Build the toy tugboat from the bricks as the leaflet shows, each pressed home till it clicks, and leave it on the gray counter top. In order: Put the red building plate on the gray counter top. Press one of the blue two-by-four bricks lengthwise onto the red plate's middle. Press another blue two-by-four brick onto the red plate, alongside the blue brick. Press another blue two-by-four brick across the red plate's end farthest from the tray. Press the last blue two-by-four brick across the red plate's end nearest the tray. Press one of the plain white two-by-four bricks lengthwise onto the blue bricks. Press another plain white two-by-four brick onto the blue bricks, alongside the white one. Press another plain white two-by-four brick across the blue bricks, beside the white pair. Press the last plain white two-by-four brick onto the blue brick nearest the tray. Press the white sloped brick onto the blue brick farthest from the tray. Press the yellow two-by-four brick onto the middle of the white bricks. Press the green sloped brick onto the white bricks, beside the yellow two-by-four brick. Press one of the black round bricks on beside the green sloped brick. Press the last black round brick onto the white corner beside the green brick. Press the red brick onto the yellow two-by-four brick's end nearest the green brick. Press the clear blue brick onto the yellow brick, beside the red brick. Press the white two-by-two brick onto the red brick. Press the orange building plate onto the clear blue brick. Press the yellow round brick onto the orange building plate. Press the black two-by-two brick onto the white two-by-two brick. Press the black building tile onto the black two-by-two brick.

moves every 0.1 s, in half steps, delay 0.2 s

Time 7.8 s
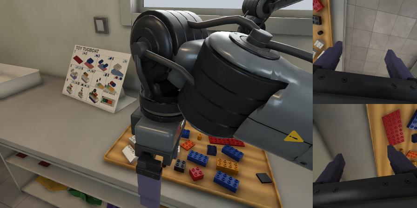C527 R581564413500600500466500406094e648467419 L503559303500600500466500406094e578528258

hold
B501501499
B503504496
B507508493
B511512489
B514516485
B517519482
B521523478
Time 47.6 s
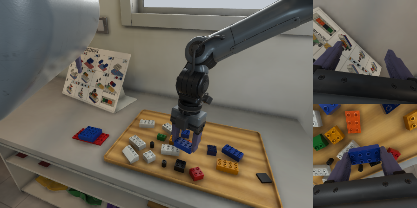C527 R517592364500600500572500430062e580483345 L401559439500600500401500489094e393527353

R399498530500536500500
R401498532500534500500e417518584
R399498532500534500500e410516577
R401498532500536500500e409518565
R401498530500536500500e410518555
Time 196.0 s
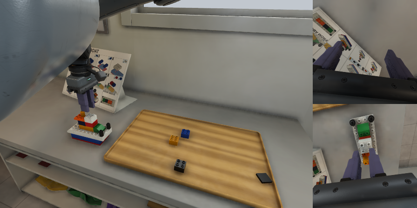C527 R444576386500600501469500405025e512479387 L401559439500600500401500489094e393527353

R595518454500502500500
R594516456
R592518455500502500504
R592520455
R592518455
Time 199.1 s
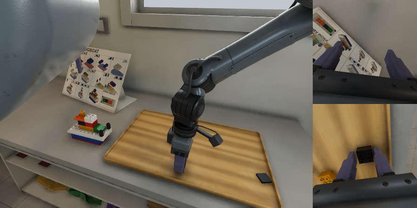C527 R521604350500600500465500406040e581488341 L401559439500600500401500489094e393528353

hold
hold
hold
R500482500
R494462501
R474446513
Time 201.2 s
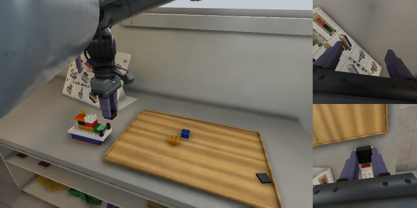C527 R457572379501600500469500405030e524474386 L401559439500600500401500489094e393528353

R435490532e437484506
R446500525 Le500496500
R463512518
R485522506
R496514503500498500500
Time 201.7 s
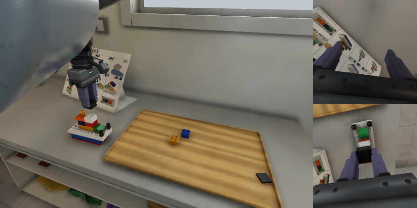C527 R440571386500600500469500405030e508472388 L401560439500600500401500489094e393528353

hold
R500500500500500500500
hold
R500500500
R500506500
R500512500
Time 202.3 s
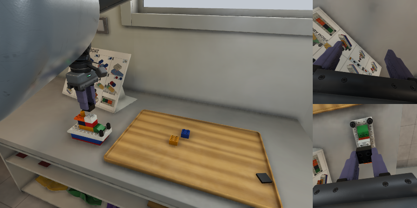C527 R440573387500600500470500405030e507473388 L401559439500600500401500489094e393527353

R500514500
R500514500
R500516498
R500516498
R500514500
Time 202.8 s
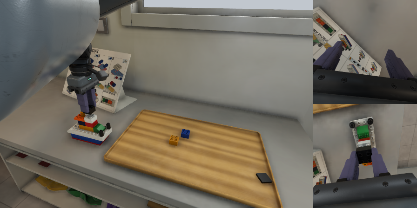C527 R440576387500600500470500405030e506475388 L401559439500600500401500489094e393527353

R500512502
R500508500
R500506500
R500506500e498494500
Re498498500
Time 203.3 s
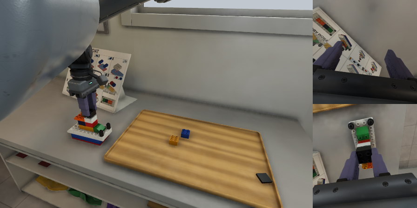C527 R440579387500600500470500405030e506477388 L401559439500600500401500489094e393527353

R500504498
hold
hold
R502514498
R502522496
R502520496
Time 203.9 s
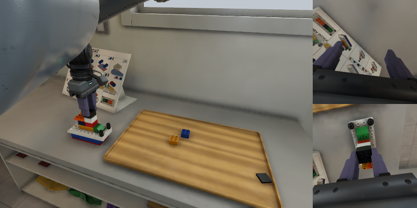C527 R440579387500600500470500405030e505477388 L401559439500600500401500489094e393527353

hold
hold
R502510498
R500502500500500500510
R500500500500500500507
hold
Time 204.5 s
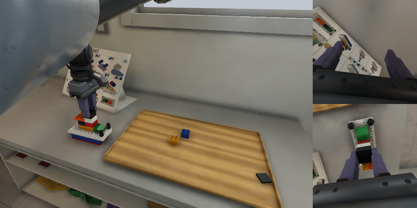C527 R440580387500600500470500405030e506477388 L401559439500600500401500489094e393527353

hold
hold
hold
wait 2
R502480498
R510460497
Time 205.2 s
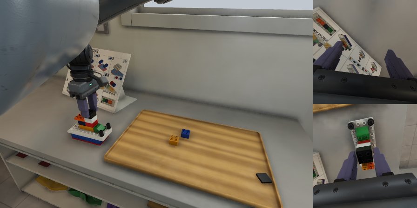C527 R440580387500600500470500405037e506477387 L401559439500600500401500489094e393527353

R542460487500496500500e542466501
R576472475500494498500
R595492468498494498500
R599508466498492500500
R601514467500492500500
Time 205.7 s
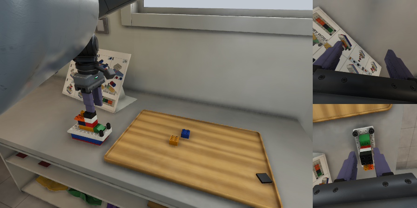C527 R454572382500600500473500404037e520471387 L401559439500600500401500489094e393527353

R601514465500492500500e592498471
R599514466500492500500e593498464
R599514466500492500500e594502458
R601514467498492500500e597504448
R601514467498492500500e597502438
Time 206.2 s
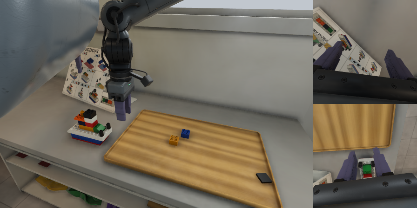C527 R479576374500600501480501402037e547472378 L401559439500600500401500489094e393528353

R601516467500492500500e601516420 Le500500500
R599514466500492500500e601524404
R599514464500494500500e599526388
R601514467500494498500e586520382
R601514467500492498500
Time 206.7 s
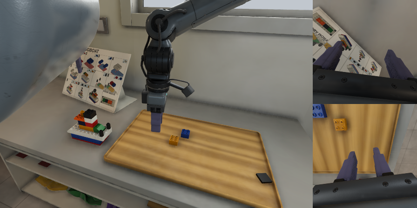C527 R510580364499600500488500401037e575476354 L401559439500600500401500489094e393528353

R601514467500492500500
R601516467500492500500
R601516467500492500500
R601514467500492500500
R601514467500492498500
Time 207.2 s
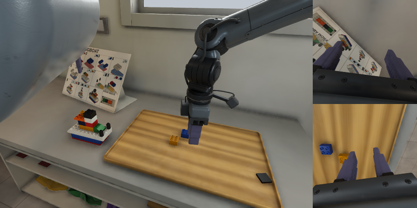C527 R538584355500600500496500400037e590477319 L401559439500600500401500489094e393528353

R601514467500492498500
R599514466500492500500
R597516468500492500500
R593516469500492500500
R584520472502492500500
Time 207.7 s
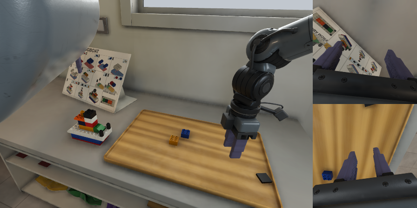C527 R563588347500600500502500400037e591474293 L401559439500600500401500489094e393528353

R572526475500494498500
R548532484500496498500
R525532493
R511522495
hold
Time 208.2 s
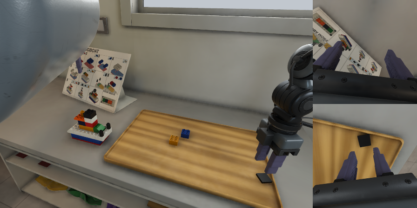C527 R582596341500600500508500400037e591473289 L401559439500600500401500489094e393528353

hold
hold
R500512502
R500524502
R500532502e505500537
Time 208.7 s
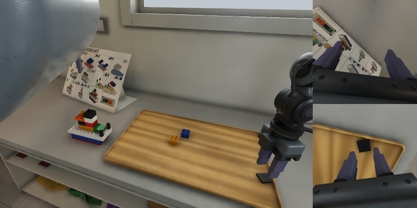C527 R583598341500600500508500400037e591473291 L401559439500600500401500489094e393528353

R500534500e506496545
R500530500
R498522500
R500512498
R500504500
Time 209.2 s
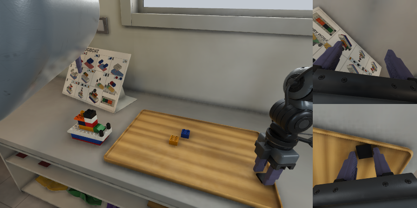C527 R582606341500600500508500400037e592474300 L401559439500600500401500489094e393527353

hold
R500500500500500500480
hold
hold
hold
hold
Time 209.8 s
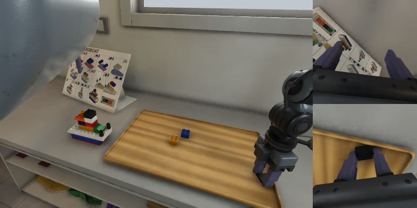C527 R582606341500600500508500400031e592474300 L401559439500600500401500489094e393527353

hold
R500480500
R494458503
R468448510500502500500
R437446520500506500500
R416456530500508500500
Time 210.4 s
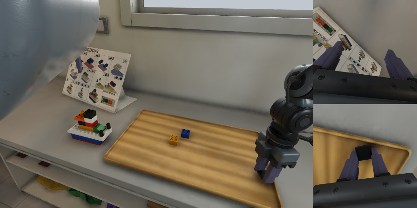C527 R580599342500600500507500400031e592472295 L401559439500600500401500489094e393527353

R407470533498506500500
R403478534498506502500
R401478534500508502500
R403478532500508500500
R403478532500508500500
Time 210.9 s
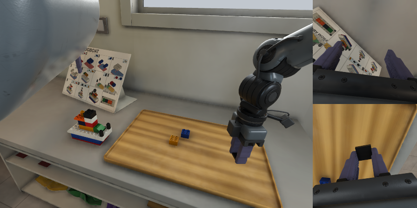C527 R557590349500600500501500400031e592474305 L401559439500600500401500489094e393527353

R401480534500508500500
R403480534500508500500
R403478534500508500500e468518611
R403478532500508500500e457512615
R403478532500506500500
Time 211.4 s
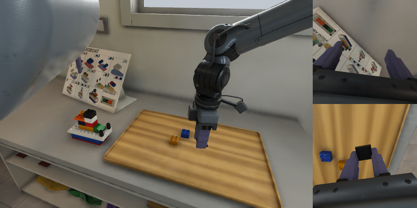C527 R530584358500600500493500400031e587480332 L401559439500600500401500489094e393527353

R401480532498506502500
R401480532498508502500
R403478532500508500500
R403478532500508500500e411486596
R403478534500508500500e404468591
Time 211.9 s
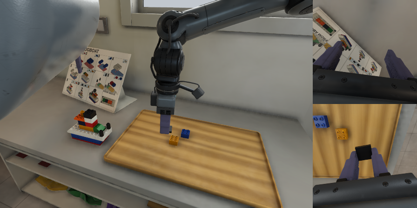C527 R503578366500600500487500401031e568482361 L401559439500600500401500489094e393527353

R403478534500508500500e399460580
R403478532500508500500e397468565
R403478532500508500500e403476552
R401478532500508502500e400468544 Le500500500
R403480534500506502500e403466534
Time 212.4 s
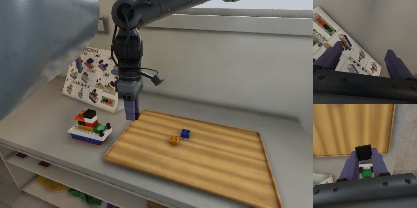C527 R473572376501600500479500402031e540474381 L401559439500600500401500489094e393527353

R405480532500506500500
R409482531500506500500
R416488528500506500500
R428496523502506500500
R441504519502506500500
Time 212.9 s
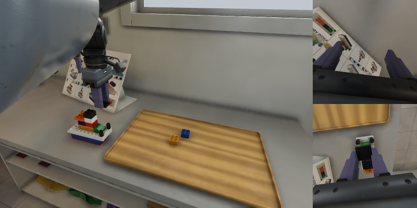C527 R450567383500600499473500404031e515470387 L401559439500600500401500489094e393527353

R462516513
R483522508
R496516501
hold
hold
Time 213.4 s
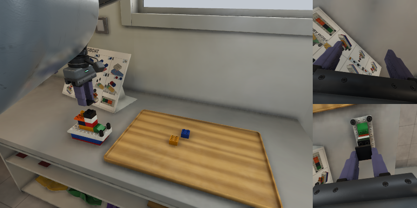C527 R439570387500600500470500405031e506473388 L401559439500600500401500489094e393527353

hold
R500506502
R500512502
R500514500
R500516498
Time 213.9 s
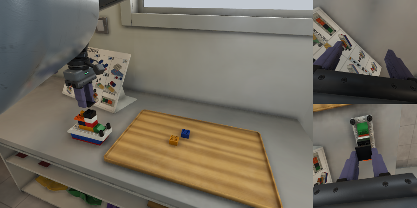C527 R439572387500600500470500405031e505474388 L401559439500600500401500489094e393527353

R500516498
R500516500
R500514502
R500510500
R500508500
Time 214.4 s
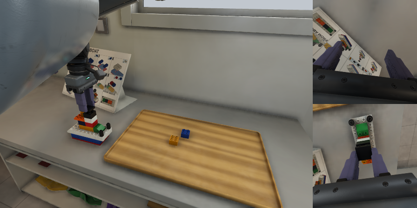C527 R439576387500600500470500405031e505476388 L401559439500600500401500489094e393527353

R500508500
R502506500
R502504498e502494500
hold
hold
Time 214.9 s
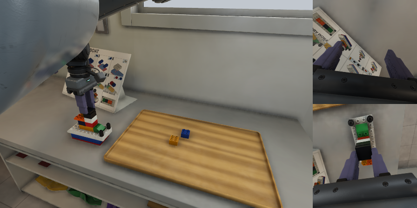C527 R439577387500600500470500405031e505477388 L401559439500600500401500489094e393527353

hold
hold
R502514498
R504522497
R504520497
hold
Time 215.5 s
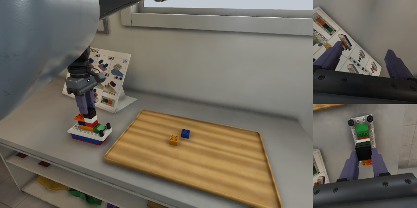C527 R439578387500600500470500405031e504477388 L401559440500600500401500489094e393527353

hold
R502510498
R500502500500500500510
R500500500500500500507
hold
hold
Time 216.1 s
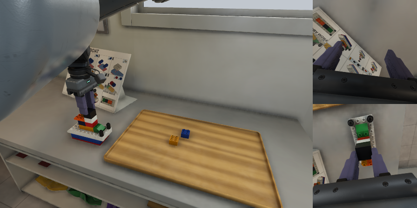C527 R439578387500600500470500405031e504477388 L401559439500600500401500489094e393528353

hold
hold
hold
hold
R500484500500500500509
R502464498500500500525
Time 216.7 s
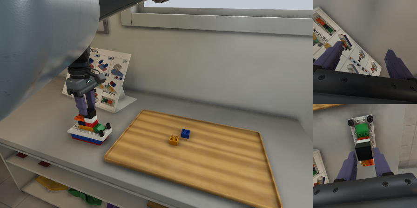C527 R439578387500600500470500405038e504477388 L401559439500600500401500489094e393527353

R511448493
R522440485500500500537e526450499
R540442473e541442497
R555446461498500500525e551434492
R564450456e556440487
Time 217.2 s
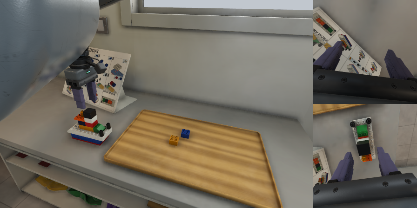C527 R444564384500600501470501405074e511467387 L401559439500600500401500489094e393528353

R562454457498500500505e558458485
R549464466e546472486
R531474478500500500500e528470487
R516488488e511482493
Re500492498
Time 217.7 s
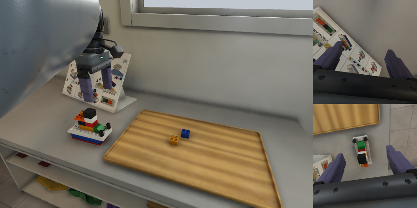C527 R457554375500600500470500405091e524455384 L401559439500600500401500489094e393528353

hold
hold
hold
hold
hold
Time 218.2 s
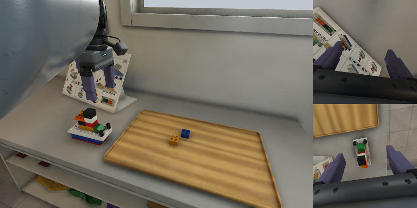C527 R458553374500600500470500405091e525453384 L401559439500600500401500489094e393527353

hold
hold
hold
hold
hold
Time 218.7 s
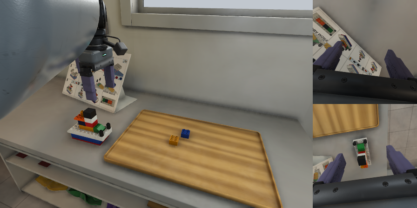C527 R458553374500600500470500405091e524453384 L401559439500600500401500489094e393527353

hold
hold
hold
hold
hold
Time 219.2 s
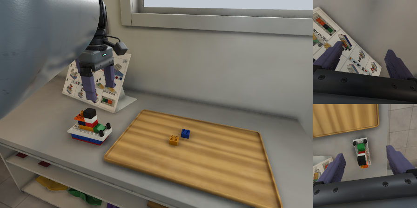C527 R458553374500600500470500405091e524453384 L401559439500600500401500489094e393527353

done
